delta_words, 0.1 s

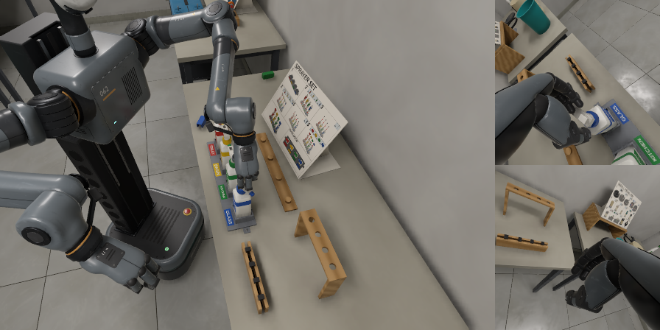R -228 636 235, 0 100 0, 94 0 -33, 28, tips 16 24 123, 26 69 124, 6 69 124, -13 40 66. L -20 729 570, -6 96 26, -23 -26 94, 36, tips 17 -20 124, 26 -73 125, 6 -73 125, -13 -40 66. Base. Camera 1720, 0 76 65, 100 0 0

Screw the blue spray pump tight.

R right 0 close 1t500500500i500500500m500500500r500500500 L right 1 ccw 25 open 1t500501500i500500500m500499500r500500500
